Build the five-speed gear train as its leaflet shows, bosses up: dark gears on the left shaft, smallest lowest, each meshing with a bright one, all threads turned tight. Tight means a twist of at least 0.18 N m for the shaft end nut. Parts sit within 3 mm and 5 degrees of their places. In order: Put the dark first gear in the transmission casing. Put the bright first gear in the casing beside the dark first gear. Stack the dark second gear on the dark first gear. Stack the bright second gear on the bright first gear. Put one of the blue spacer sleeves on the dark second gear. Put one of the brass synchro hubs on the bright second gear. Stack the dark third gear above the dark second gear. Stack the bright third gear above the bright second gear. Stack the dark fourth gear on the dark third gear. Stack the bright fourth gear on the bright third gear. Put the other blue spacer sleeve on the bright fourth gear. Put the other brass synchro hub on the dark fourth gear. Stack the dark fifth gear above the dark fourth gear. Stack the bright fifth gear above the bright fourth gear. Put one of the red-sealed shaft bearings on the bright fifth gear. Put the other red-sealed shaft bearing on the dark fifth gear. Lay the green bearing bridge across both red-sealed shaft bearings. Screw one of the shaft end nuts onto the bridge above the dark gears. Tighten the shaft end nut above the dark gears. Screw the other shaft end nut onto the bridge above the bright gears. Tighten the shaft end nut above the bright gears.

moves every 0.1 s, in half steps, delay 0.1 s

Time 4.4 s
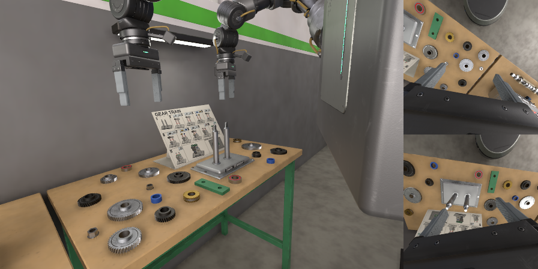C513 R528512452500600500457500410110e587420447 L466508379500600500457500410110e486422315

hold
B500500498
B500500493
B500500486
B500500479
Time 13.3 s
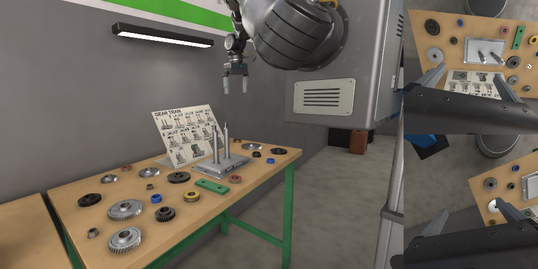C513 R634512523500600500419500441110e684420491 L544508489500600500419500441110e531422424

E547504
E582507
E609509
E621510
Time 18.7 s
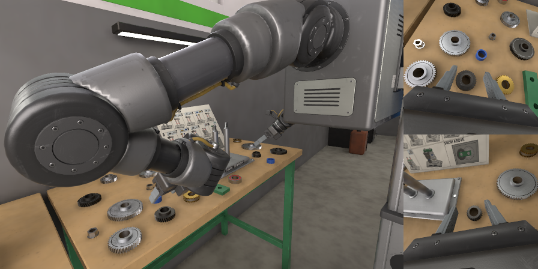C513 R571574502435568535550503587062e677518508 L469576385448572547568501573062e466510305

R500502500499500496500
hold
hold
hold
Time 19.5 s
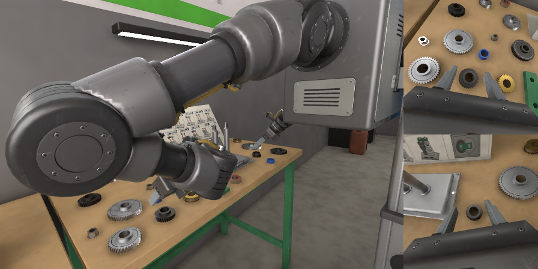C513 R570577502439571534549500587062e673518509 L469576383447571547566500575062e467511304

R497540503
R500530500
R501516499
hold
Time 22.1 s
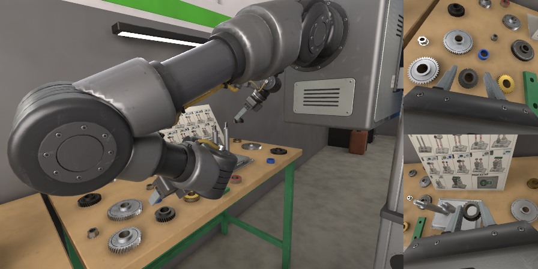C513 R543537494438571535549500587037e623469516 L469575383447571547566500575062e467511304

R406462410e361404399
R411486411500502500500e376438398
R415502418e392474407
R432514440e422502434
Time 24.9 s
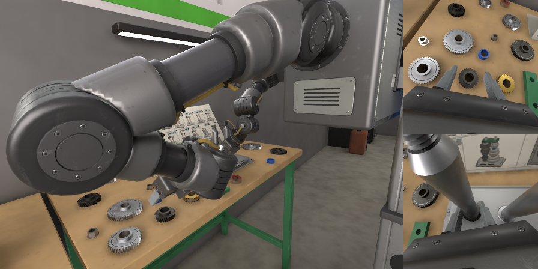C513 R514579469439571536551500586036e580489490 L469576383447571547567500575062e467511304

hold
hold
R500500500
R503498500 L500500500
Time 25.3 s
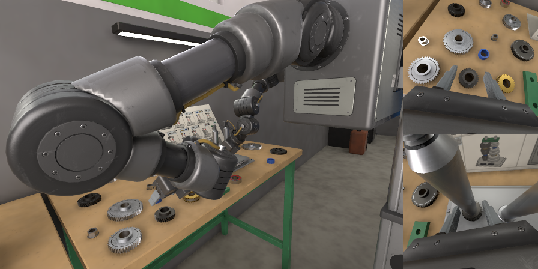C513 R514579469439571536551500586051e580489490 L469576383447571547567500575062e467511304

R515490493
R534482485
R563478483
R588480490500502500510
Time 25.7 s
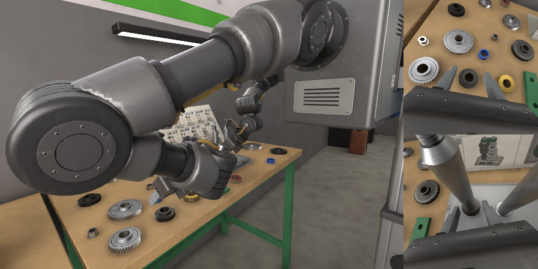C513 R519577467439571536551500586051e581489491 L469576383447571547567500575062e467511304

R602486518500504500500e527496524
R603492549500506500500
R595496583500508500500
R584498603500510500500
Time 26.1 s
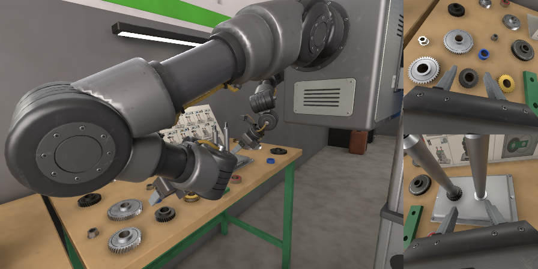C513 R538574472440571537553500585061e586488496 L469576383447571547567500575062e467511304

R571496616500510500500
R564496620500510500500e680500584
R557496622500508500500e689512566
R555496622500508500500e679520545
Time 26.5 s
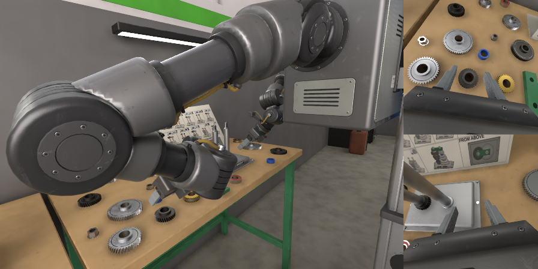C513 R552574494443571542559500581061e614486514 L469576383447571547567500575062e467511304

R552496622501508501500e648506526
R550498624500508500500
R550498624500508500500
R550500621500508500500e600506500
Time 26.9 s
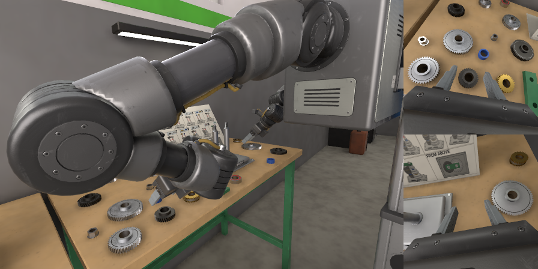C513 R562573519446571545564500577061e644488520 L469575383447571547567500575062e467511304

R552504614
R549508600500504503500
R538508573
R526508548
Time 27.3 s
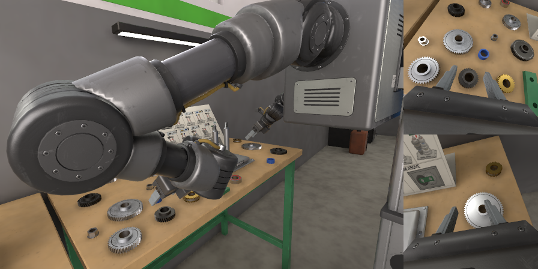C513 R572574540447571547566500575061e660488519 L470575383447571547567500575062e467511304

R513506524
hold
hold
hold
R500512500
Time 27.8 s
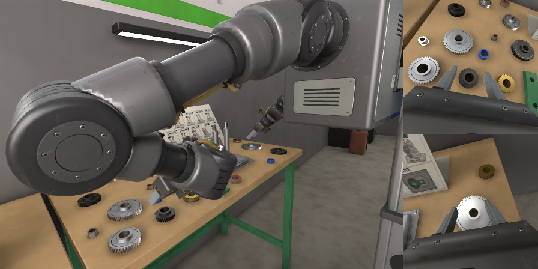C513 R574575544447570547567500575061e664489519 L469576383447571547567500575062e467511304

R499526499499500499489
R497542500
R497548500
R500544500
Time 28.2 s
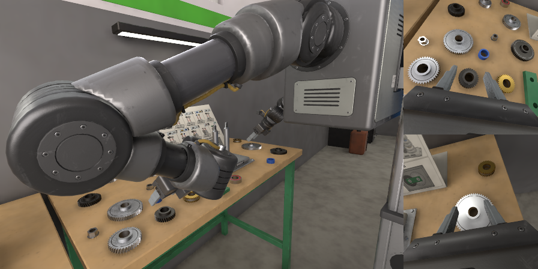C513 R574580544447571547566500575052e663492519 L469576383447571547567500575062e467511304

R501532501
R501516501
hold
hold
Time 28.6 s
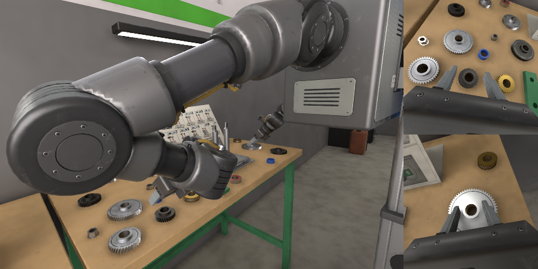C513 R574586545447571547567500575050e661496518 L469575383447571547567500575062e467511304

R500502500
hold
R500502500500500500460
R500502500500500500460
R500502500500500500460
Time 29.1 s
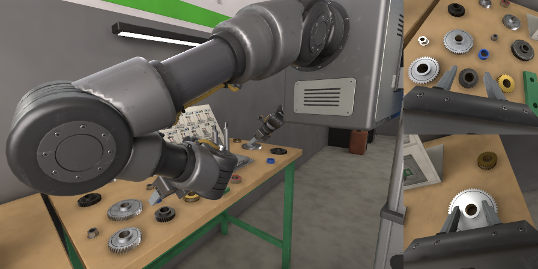C513 R574586544447571547567500575049e661497518 L469576383447571547567500575062e467511304

R500502500500500500460
R500502500500500500490
R500502500500500500490
R500492500500500500490
R500474500
R499446501e509460505
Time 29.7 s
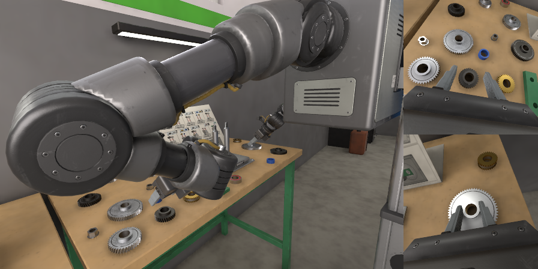C513 R574586544447571547566500575036e661497518 L469576383447571547567500575062e467511304

R496412501
R496392493
R490390485
R477398472
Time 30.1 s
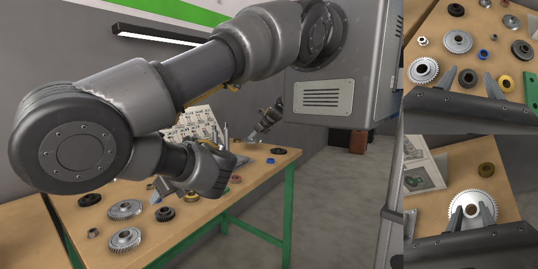C513 R574574544448572547567500575036e664488519 L469575383447571547567500575062e467511304

R462404455501498501500e473440508
R448406439501496501500e451438508
R439412428501494501500e434438505
R436420422501494501500e421442501
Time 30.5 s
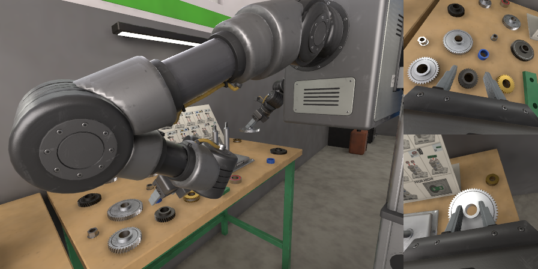C513 R568557536447572546566500575036e660476520 L469575384447571547566500575062e467511304

R435424418503492503500e412438496
R433430416501492504500e404440490
R432432415500492503500e398436482
R430438414501494501500e392436474
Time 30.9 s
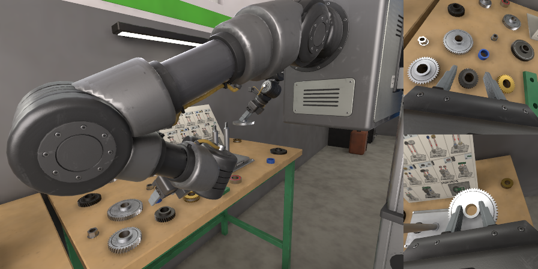C513 R556544521445571544562500578036e644465519 L469576383447571547566500575062e467511304

R429442412501494501500e383436463
R428450408e382438453
R433456405e377442440
R440468406501498501500e381452433
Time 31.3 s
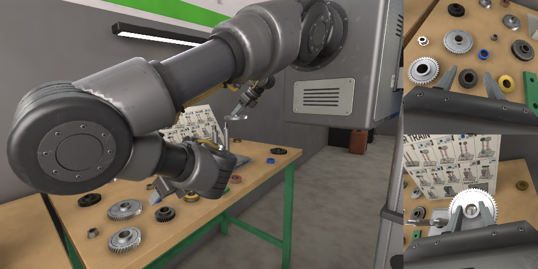C513 R542534504444571541559500581036e621454513 L469576383447571547566500575062e467511304

R446482409e391466431
R458496426e411482439
R469504445e434494453
R484504468e461498471
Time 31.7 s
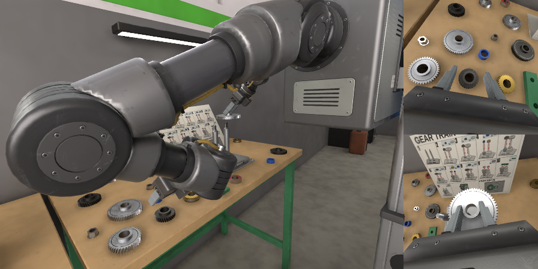C513 R531531487443571541559500581036e600447500 L469576383447571547566500575062e467511304

R495502485
hold
R503494500
hold
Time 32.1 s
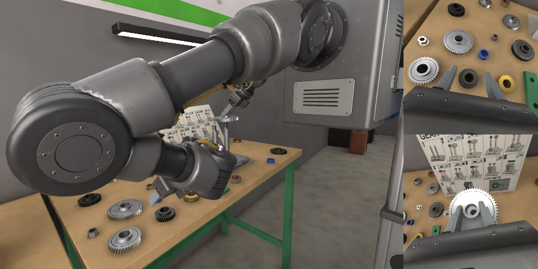C513 R529532483443571541558500581036e595447497 L469576383447571547567500575062e467511304

R501496499501500501500 L501502499
R501510499 L500512503
R501526499 L500524506500500500489
R501540499 L499538507
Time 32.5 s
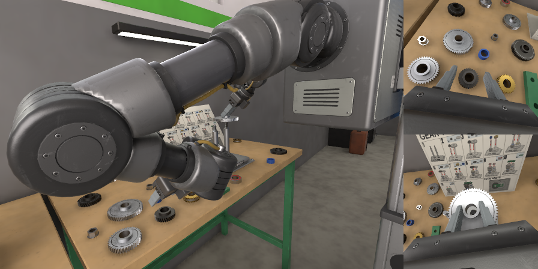C513 R529533483443571541558500581036e595448497 L469576383447571547566500575062e467512304

R501546499 L499546504
R504550499 L500542503
R503552497 L501530499
R503564497e489556506 L501516499
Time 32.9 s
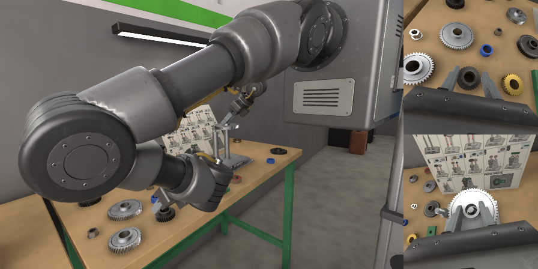C513 R528543483443571541558500581037e592456498 L469585385447571547566500575051e467514306

R503576497e489568506
R501588499500500500490e492576506
R501586499499500501490e497574509
R501580499500500503490e502570507
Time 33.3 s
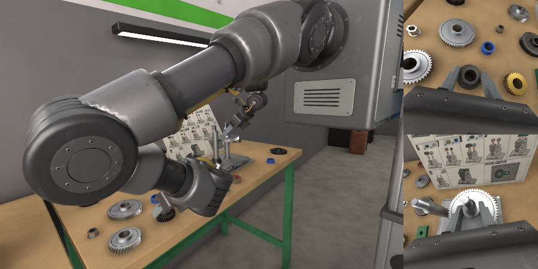C513 R529558483443571542559500581036e590470499 L469586385447571547566500575051e467515306

R501576499501500501500e501566504
R501564499e501554501
R501550499e503542500
R501532499e501526501
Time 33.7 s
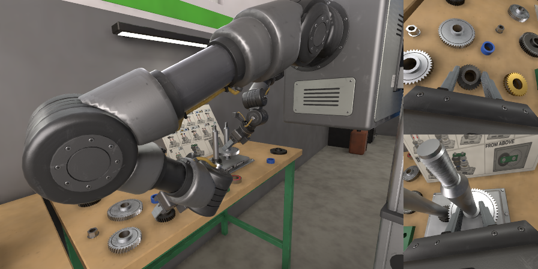C513 R529574483443570542559500581036e590483500 L469586385447571547566500575051e467515306

R501516499
R501504499
hold
hold
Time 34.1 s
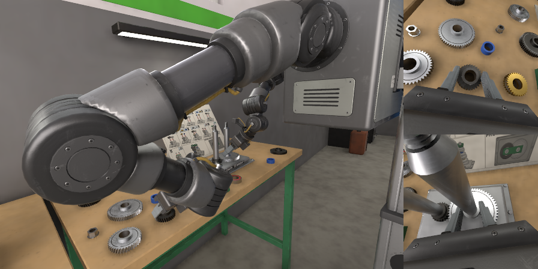C513 R529579483443570542559500581036e590487500 L469586385447571547566500575051e467515306

R500500500499500499516 L503500500500500500460
L503500500500500500460
L500500500500500500460
L500500500500500500460
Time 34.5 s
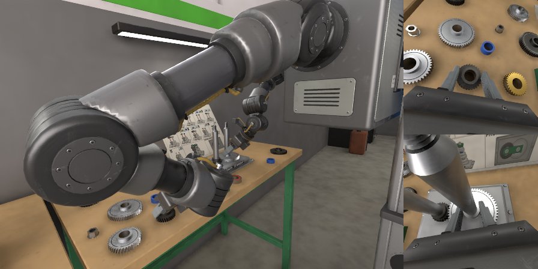C513 R529579483443571541559500581042e591487500 L469586385447571547567500575047e467515306

L500500500500500500464
hold
hold
Le511506486
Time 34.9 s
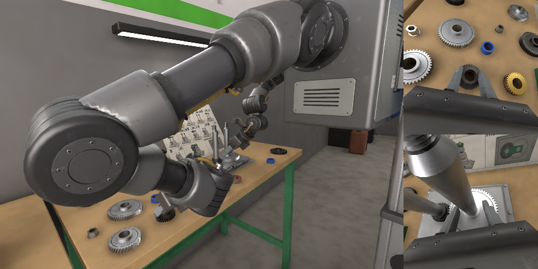C513 R529579483443571541559500581052e591487500 L469586385447571547567500575036e467515306

Le518508476
Le522508471
Le524508473
Le525510471
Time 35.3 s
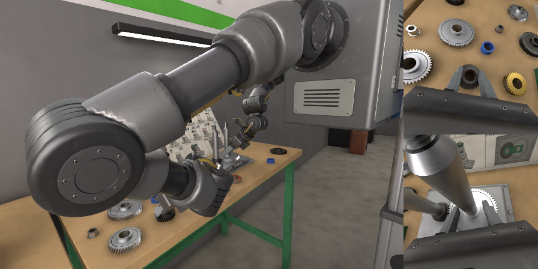C513 R529579483443571541559500581052e591487500 L469586385447571547567500575036e470517302

Le526512473
Le526512473
R500500500 Le531514474
Le532514473
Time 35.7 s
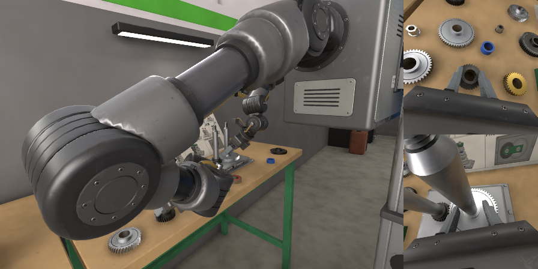C513 R529579483443571541559500581052e591487500 L469586385447571547567500575036e475519297

Le536516471
Le539520471
Le543522472
Le546524472
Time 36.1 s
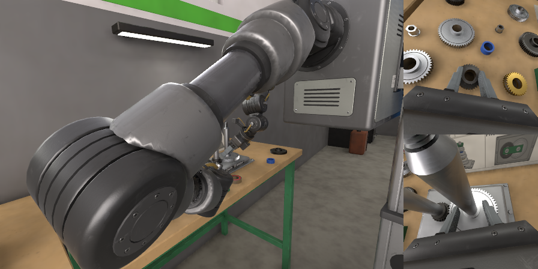C513 R529579483443571541559500581052e591487500 L469586385447571547567500575036e482522291

Le550526474
Le555530475
Le560534478
Le565536482
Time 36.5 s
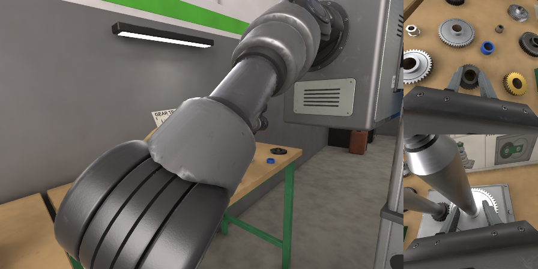C513 R529579483443571541559500581052e591487500 L469586385447571547567500575036e491527286

R503500500 L500498500e563534486
R517492497 L500482500e532512489
R537484494 L500460500e487482493
R564476509 L499430501e439442497
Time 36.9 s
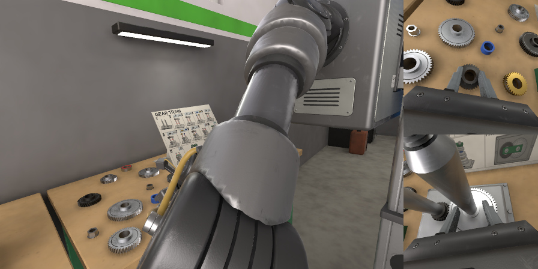C513 R530579483443571541559500581052e591487500 L469586385447571547566500575036e502532283

R587476531500502500527e577498552 L500412503e405408506
R590474570e626494574 L495420509500502500500e386386523
R580478599500504500500e670502580 L486448520500504500500e385390542
R559480623500504500500e677494567 L468484542501508501500e401422560
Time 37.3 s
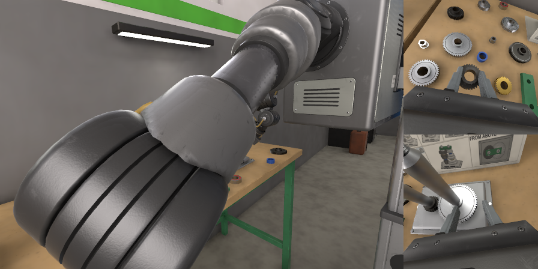C513 R544574488443571542559500581053e605485509 L469572385448571547567500574036e486517284

R541484631499504501500e664500546 L452514562500512500500e429470565
R524486634e635504527 L441530582500516500500e459526566
R517490635501504501500e604502514 L441534596499518499500e475562573
R512496637501504501500 L450528613499520499500e482580585
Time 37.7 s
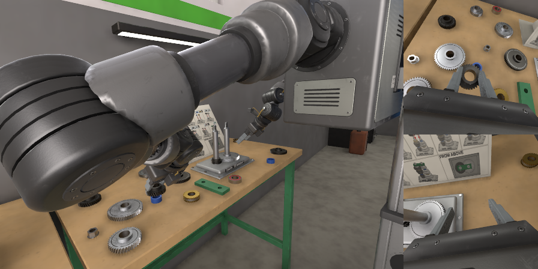C513 R554571513445571543562500579079e636485519 L460572396451570551572500569036e472511295

R511500638500504500500 L458516624500522500500e486580595
R511504641500504500500 L470502632500524500500
R510508640500504500500 L478490635500526500500
R510514640501504501500 L491476633500524500500e477534622
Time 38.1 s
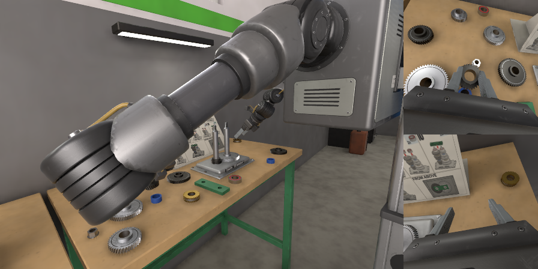C513 R556570540446571545564500577079e646484520 L451576419459571557581500558036e469526314

R511516638501504501500 L501464632500522500500e477520625
R512520631500504500500 L514450627501520499500e481510626
R512522617 L526444623501518499500e485502628
R510522590500502500500 L538436614501516501500
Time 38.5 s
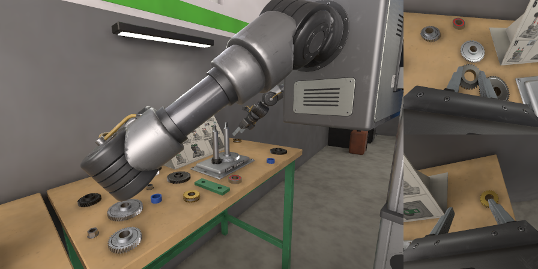C513 R558574567447571546565500576079e644488520 L451571445468571563589500545036e465531338

R508520561 L549430605501514501500
R505512532501502501500 L560422594500512500500
L574418585500510500500e492450620
L585418571500506500500e482420611
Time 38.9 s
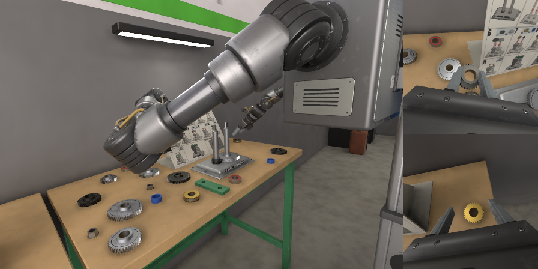C513 R559577581447571547566500575079e639493519 L460558466475571566593500536036e464529363

L596418556500504500500e478390604
L605424535e483376598
L613430518500502500500e496366596
L623440499e506350595
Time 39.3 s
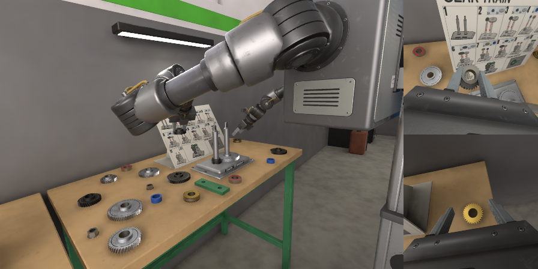C513 R559577582447571547566500575079e639493519 L478542478476570567594500533036e460510384

L626450482e523330597
L621466467e546320594
L611482457e565336588
L587494462e571374574
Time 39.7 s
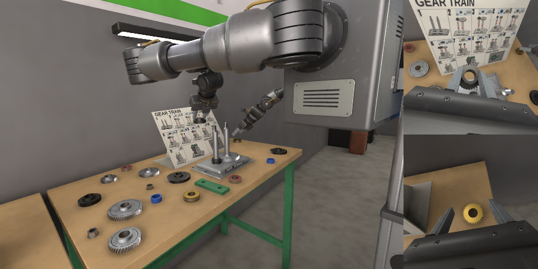C513 R559578581447571547566500575079e639493519 L502532476477570568595500532036e465479402

L562504471e565414557
L532508484e542454532
L513504493
L503500497499500499500
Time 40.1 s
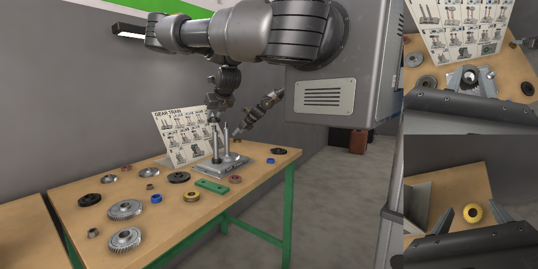C513 R559577581447570547566500575079e639493519 L515532470477570567595500533036e477459414

hold
hold
L504516499e507502507
L504534499e513502512
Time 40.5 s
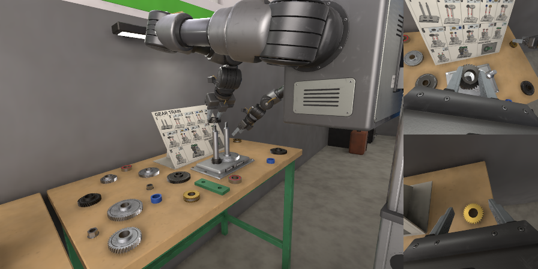C513 R559577581447571547566500575079e639493519 L515532470477571567595500533036e477459414

L503550500e514508517
L500556500e510520515
L500568497e499556513
L500576497e490580507
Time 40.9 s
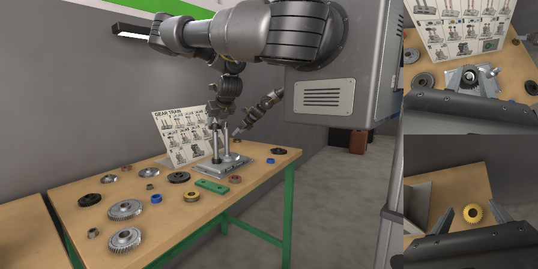C513 R559577582447570547566500575079e639493519 L515541470477571567594500533036e479461417

L501588499e487592499
L500594500e487592490
L500590500
L501580499
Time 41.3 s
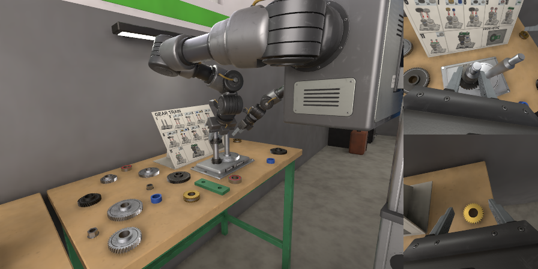C513 R559577581447571547566500575079e639493519 L515558470477571567594500533036e478477418

L500564500
L500548500
L501530499
L501518499
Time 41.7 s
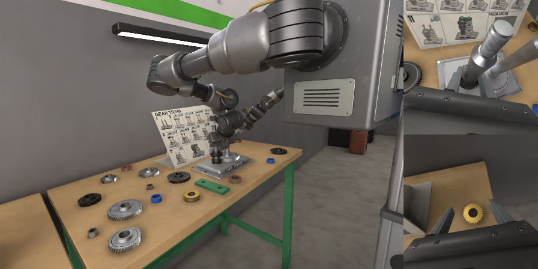C513 R559577581447571547566500575079e639493519 L515571470477571567594500533036e475491414

L500508500
hold
hold
hold
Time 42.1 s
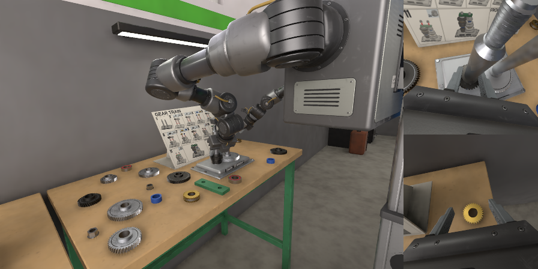C513 R559577581447570547566500575079e639493519 L515574470477571567595500533036e474493413

L500502500500500500516
hold
hold
hold
hold
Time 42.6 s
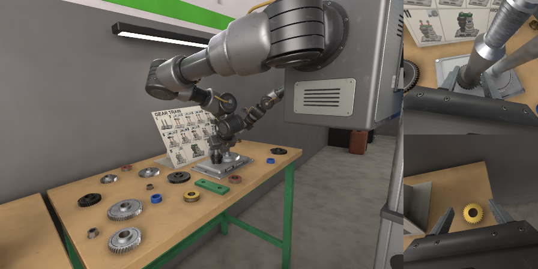C513 R559577581447570547566500575079e639493519 L515574470477570567595500533052e474493413

hold
L500498489
L497492472
L483490445500498500500
L460492423500496500500
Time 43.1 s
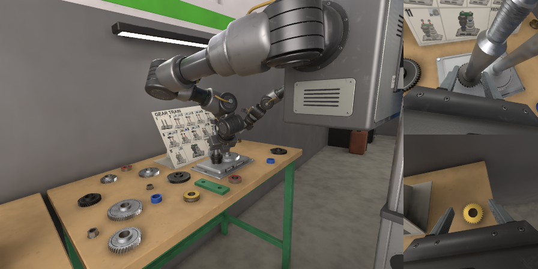C513 R559578581447571547566500575079e639493519 L515573468477571567595500533052e474493412

L438498412500496500510e433500408
L422504411500494500500e411514353
L412504415500492500500
L399502417500488500500
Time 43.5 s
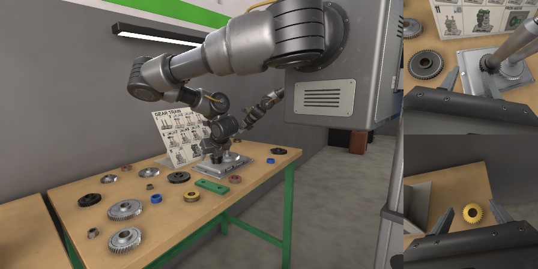C513 R560578582447570547566500575079e639493519 L505573452475571566594500535059e462494396

L390498419500482500500
L387496422501476501500e474506325
L388494426501470501500
L385496426500462500500
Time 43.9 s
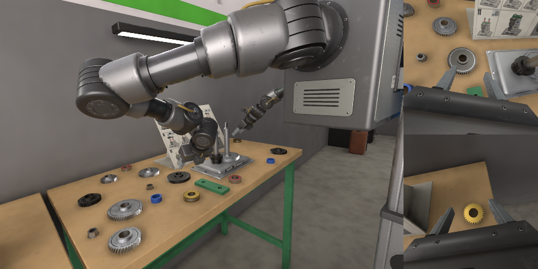C513 R559577581447570547566500575079e639493519 L484573436467571562589500546062e451498357

L385496426500456500500
L385496423500448500500
L388498417500444500500e496464490
L391498412501442501500e497464503
